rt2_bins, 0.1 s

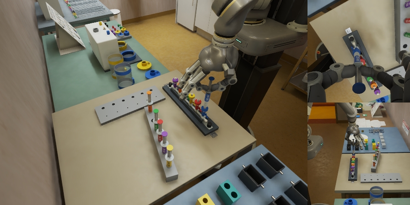R 396 249 184, 3 -2 -100, 94 -35 4, 4, tips 0 -17 155, 30 95 177, 0 11 158, -30 94 177. Base. Camera 727 634 599, -22 -68 -70, -94 34 -4

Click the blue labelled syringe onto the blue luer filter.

0 128 128 129 128 128 128 255 128 128 128 128 128 128 128 128 128 128 128 128 128 128 128
